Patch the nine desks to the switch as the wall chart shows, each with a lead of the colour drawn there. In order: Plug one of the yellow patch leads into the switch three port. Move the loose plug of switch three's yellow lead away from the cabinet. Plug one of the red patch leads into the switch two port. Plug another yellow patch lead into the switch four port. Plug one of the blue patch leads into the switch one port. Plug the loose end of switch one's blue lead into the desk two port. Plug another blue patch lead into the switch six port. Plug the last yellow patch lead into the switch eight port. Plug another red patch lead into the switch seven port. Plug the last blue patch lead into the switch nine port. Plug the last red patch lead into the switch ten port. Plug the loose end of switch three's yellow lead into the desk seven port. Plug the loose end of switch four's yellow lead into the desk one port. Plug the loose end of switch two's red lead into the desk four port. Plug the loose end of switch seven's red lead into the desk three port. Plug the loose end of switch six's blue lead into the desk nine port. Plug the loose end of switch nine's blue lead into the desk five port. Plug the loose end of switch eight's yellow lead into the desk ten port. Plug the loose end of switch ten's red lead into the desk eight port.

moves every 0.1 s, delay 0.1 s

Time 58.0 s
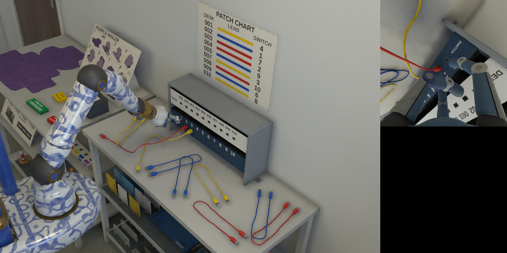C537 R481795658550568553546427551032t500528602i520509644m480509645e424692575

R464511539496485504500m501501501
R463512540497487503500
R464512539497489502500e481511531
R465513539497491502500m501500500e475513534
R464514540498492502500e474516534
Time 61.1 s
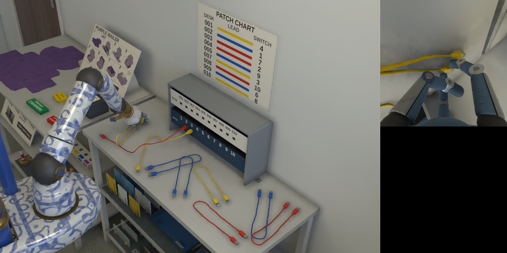C537 R443821692527577558533436569031t500528602i519510647m482510646e414711603

Ri493496500m506497500
Ri487493493m513493493
Ri487493493m513493493
Ri487493492m513493492
Ri486495492m514495492
Ri485497492m514497492
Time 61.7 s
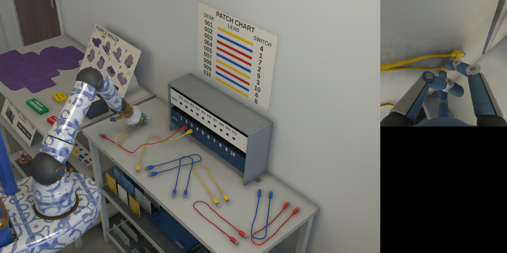C537 R443821692527577558533436569019t500528602i512504643m488504643e414711603

hold
Rt500500498
Rt500500497
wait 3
Rt500500501i506504499m494504499
hold
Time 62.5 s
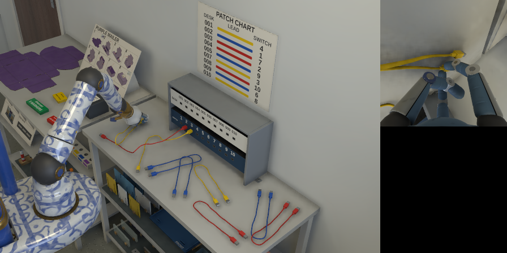C537 R443821692527577558533436569018t500528599i511503643m489503643e414711603

Rt500500502m494503499
Rt500500502i507504500m493504499
Ri504504503m495504503
Rt500500498i501503503m499503503
Ri498501502m503501502
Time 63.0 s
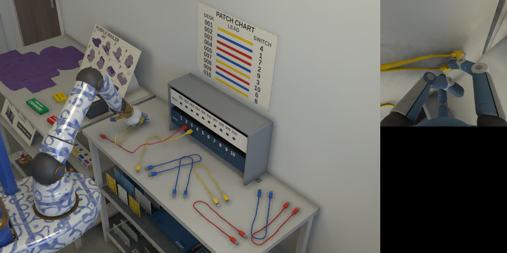C537 R443821692527577558533436569031t500528602i519508642m480508641e414711603

Ri498501502m503500502
Rm501501502
Rm500501502
Rt500500501i500500501
Rm500500501
Rt500500502
R500501500500501500500t500500502
R500501500500503500500t500500502
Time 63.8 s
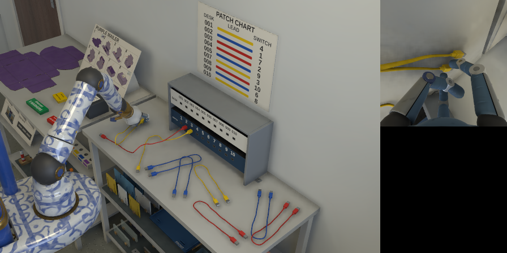C537 R443821692527577558533436569031t500528600i518511647m482511647e414711603

R500501500
hold
hold
hold
Ri494496501m507496501
Ri487492493m513492493
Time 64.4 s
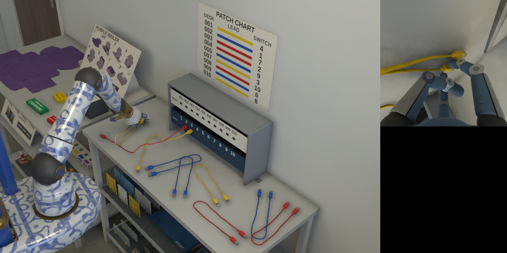C537 R444821692529577557534436569031t500528603i518511647m482511647e413711604

Ri487492493m513492493
Ri487493492m513493492
Ri486495492m514495492
Ri485498492m515498492
hold
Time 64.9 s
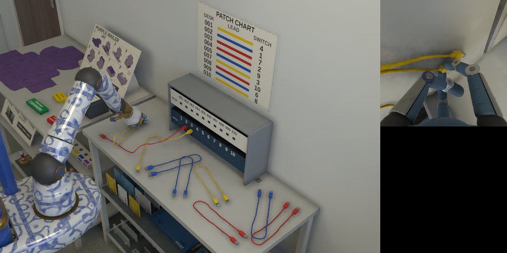C537 R444821692529577557534436569019t500528602i512503643m489503643e413711604

Rt500500498
Rt500499497
hold
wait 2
R500488499e490492498
R500476496501501501500e487483492
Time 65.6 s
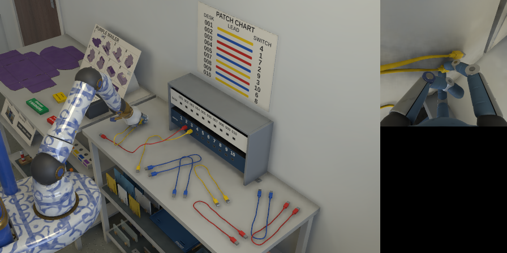C537 R444821692528577557534436569018t500527599i511503643m489503643e413711604

R502469486504502507500e510476475
R507468474507504513500
R510472464509505518500
R510475461511505520500
R513479460513505521500
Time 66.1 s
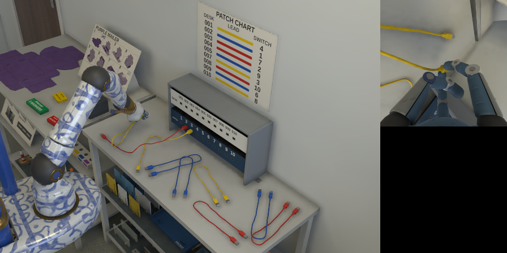C537 R446805680517575564552438559018t500527600i511503643m489503643e424700588

R518484459515506521500
R524488457516506522500
R531493455517506523500
R536497454519507524500
R539499454520507524500
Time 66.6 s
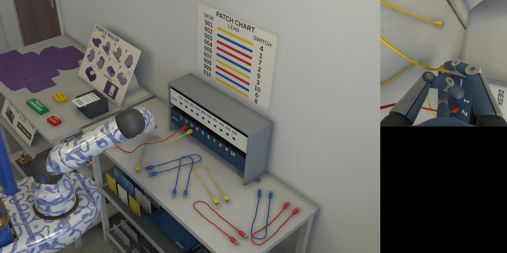C537 R457799658499559581580452536018t500527599i511503643m489503643e457714544

R539500455521507523500e508568420
R541501458522508522500e498559438
R546500463523508521500e494552454
R550502470522508521500
R552505477521507519500
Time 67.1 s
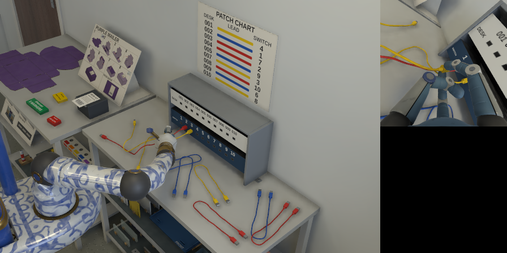C537 R480797638495522597598481510018t500527600i511503643m489503643e462746507

R548509489517506514500
R541512501512504510500e506534514
R529513509506502505500
R518511511
R508505507
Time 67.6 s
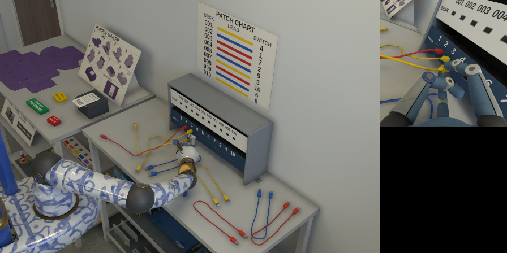C537 R501802636499500600600500501018t500527599i511503643m489503643e464763510

R503501503500501500500
R501500500
hold
R500499500t500501500
R501497501501501501500
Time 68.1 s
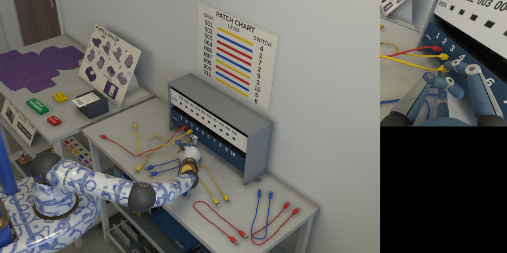C537 R502802637500500600600500500018t500527600i511503643m489503643e465764513

R502496503502501502500
R504497504
R505499504t500500501
R505499504
R505499504
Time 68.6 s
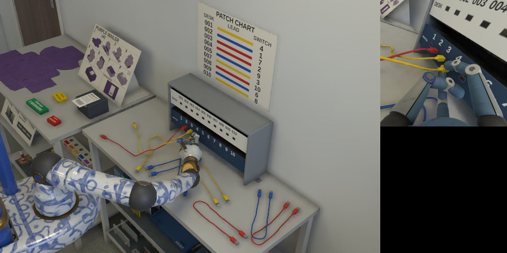C537 R504801639501498600600502499018t500528600i511503643m489503643e465764514

R505500504
R505500504
hold
hold
R501500502500500500500
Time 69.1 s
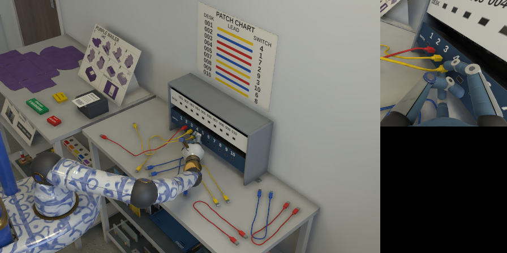C537 R506801640501498600600502499018t500528601i511501642m489501642e466764517

hold
R501500502500502500500
R500500502500505500500
R500500503500505499500
R503500504499504499500
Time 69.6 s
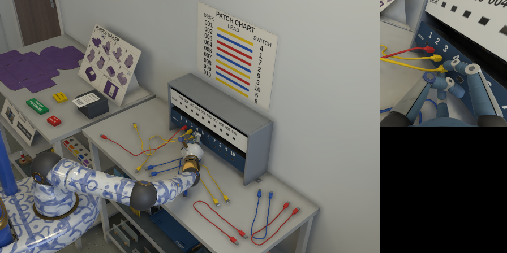C537 R506801641505498600600502495018t500528601i511501642m489501642e465765516

R505500504
hold
hold
hold
Rt500500499i487502497m513502497
Ri482498491m518498490
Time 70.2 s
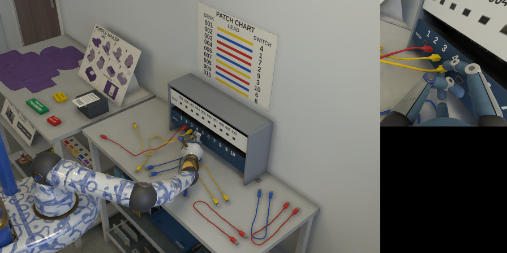C537 R507801641507499600600501493018t500528601i511500641m489500642e465766515

hold
Rt500500501i482499490
Rm518500491
Rt500500502i482501491
hold
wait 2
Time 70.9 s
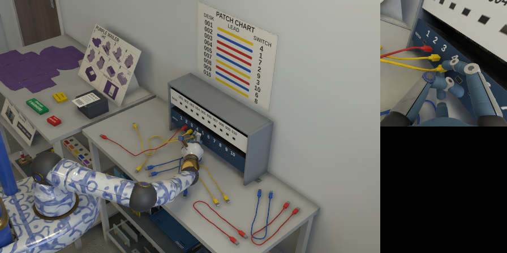C537 R507801641507499600600501493018t500528602i511498641m489498641e465766515

hold
hold
R502500504500502500500e499508500
R504500506500503500500
R507500507500505501500
R509500509500506501500
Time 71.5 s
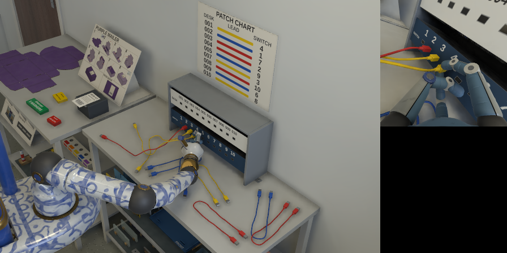C537 R508801642510499599600501490018t500528602i511496640m489496640e465768515

R510500509
R509500509500502500500
R506500506
R504500505
R501500503t500500499
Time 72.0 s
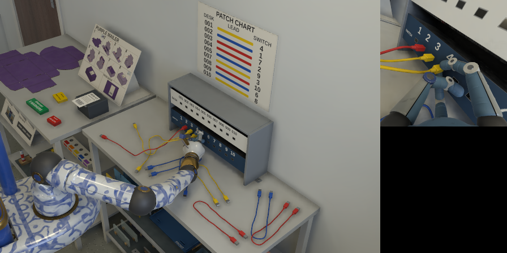C537 R510801644515499599599501485020t500528602i511494638m489493639e465771516

R497500501t500500498
R494500499
R492500498i482502492m518502492
Ri481499490m518499490
R497500499t500500501i481496489m519496489
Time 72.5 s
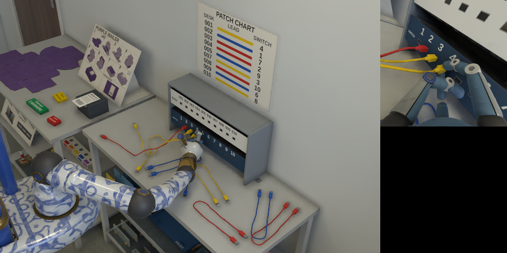C537 R508801643515499599599502485018t500528600i511501642m489500642e464772513

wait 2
Rt500500501i498501497m501501497
Rt500500501i508505499m492505499
Rt500500499
Ri508504498m492504498
Ri504504502m496504502
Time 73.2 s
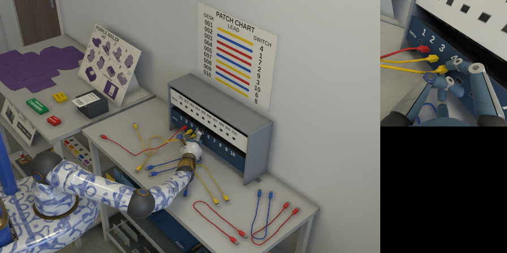C537 R508801643515499599599502485025t500528602i516504641m484504641e464772513

Ri499502504m501503504
Ri494500503m506501503
Rt500500501i490499501m509500502
Rt500500502i489501501m511501501
Ri489501500m512502500
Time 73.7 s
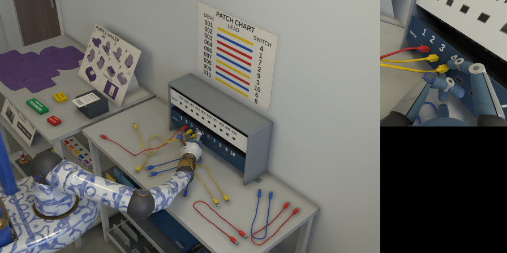C537 R508801643515499599599502485024t500528600i515506643m485506644e463772513

Ri491502501m508504501
Ri495505502m505507502
Ri499507502m501510502
R500500502500498500500
R498500500500497499500
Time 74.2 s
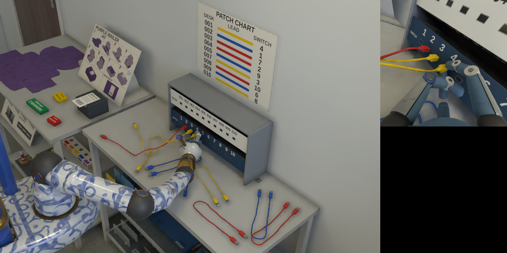C537 R507801642515499599599502485020t500528602i511506647m488506647e463772512

R496500498499496499500t500500498i507501498m493502498
R495500496499495500500i511500499m490501499e501490499
R496499496t500500499i513497498m488498498e501495500
Rt500500501i502499500m498499500
Ri495500500m504499500
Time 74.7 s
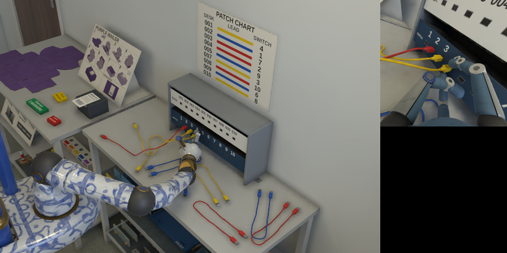C537 R505801641509499600600501491033t500528600i521509646m479509646e464768512

Rt500500502i492500501m507499501
R498500498500498500500
R496500496500496499500m503500500
R495500495499495499500
R495500496499496500500i499500500
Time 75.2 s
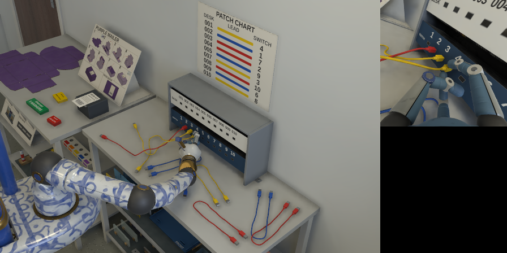C537 R504801640506499600600500494027t500528603i516508647m484508647e464766513

R497500497
R499499499500499500500
hold
hold
Ri497498500m503498500
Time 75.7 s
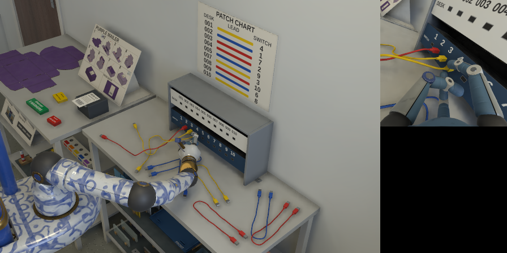C537 R503801638502500600600500498026t500528603i515508647m485509646e465764513

Ri488493496m511493497
Ri488493496m512493497
Rm510494497
Ri490495495m511494495
Ri485494492m515493492
Rt500500499i484494491m517493490
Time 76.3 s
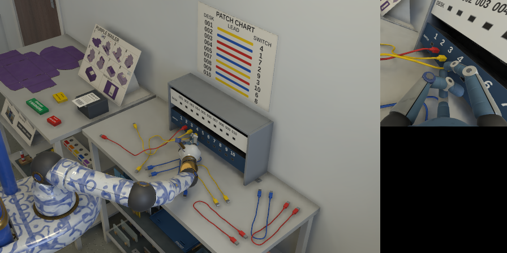C537 R503801638502500600600500498015t500528603i508503646m492503646e465764513

Rt500500498i482495490m518494489
Ri481496488m519495488
Ri480498488m520497488
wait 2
R502500502500503500500
R505499503500506500500
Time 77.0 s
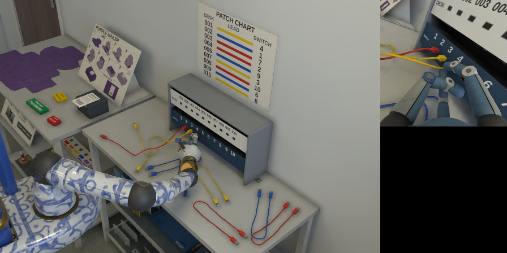C537 R503801638502500600600500498014t500528601i508503646m492503646e465764513

R506499504500507500500
R507500505500507500500
R508500506500508500500t500500499i489503497m511504496
R509500506500508500500i484507496m515507495
R510500508500508500500i483506496m516507495
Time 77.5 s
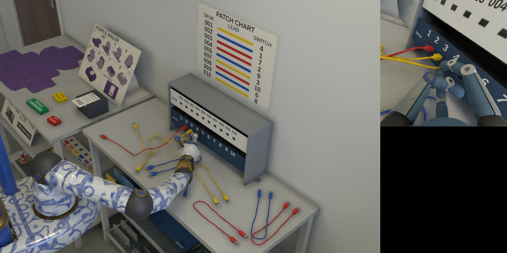C537 R505801639515500599599500485016t500528600i508495643m491495643e463770510

R510501509500507500500t500500501i482506496m518506495
R509501509500505500500i482506496m519506495
R507502508t500500502i484507497m518506496
R502501506
R497501503
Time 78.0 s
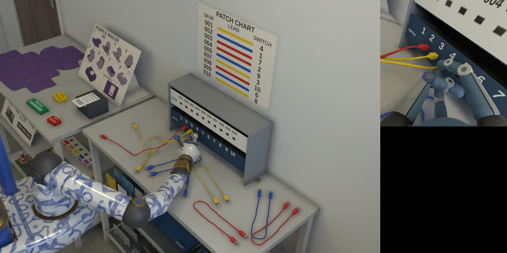C537 R507801639521500598598500479020t500528602i507490642m491490642e460777508

R493501501
R492501500
R494500500t500500498i493509497m508508497
Ri492512497m509511496
Rt500500499i492512496m510511495
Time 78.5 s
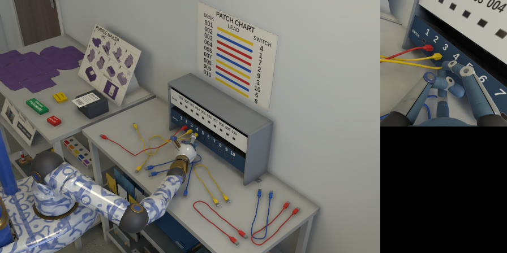C537 R504801639522500598598500478014t500528601i508502646m492501646e458780505

Ri488509494m514508493
Rt500500501i491508495m512506494
R502500501i505509499m494509499
Rt500500502i510503500m490502500
Ri513501502m486501502
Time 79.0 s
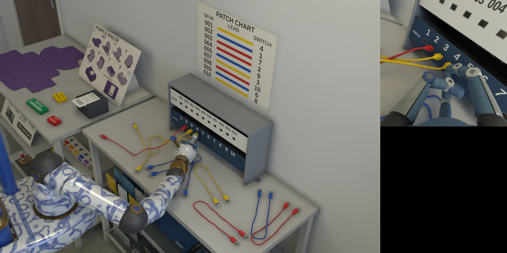C537 R503801639522500597597500478022t500528601i507512643m493513643e458781505

Ri515498504m488498503
Rt500500498i507498503m494498503
Ri501499502
Ri497500500m501499501
hold
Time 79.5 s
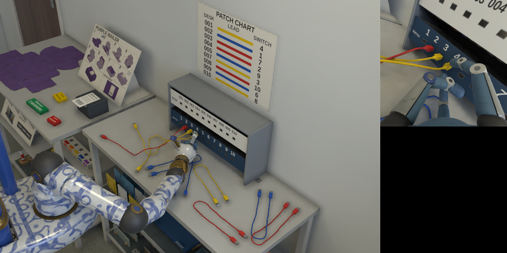C537 R504801639522500597597500478033t500528601i520511647m481511647e458781505

hold
R500497489t500500501e496498491
R499495477499499500500
R496492469497493498500t500500502
R493491467495486495500
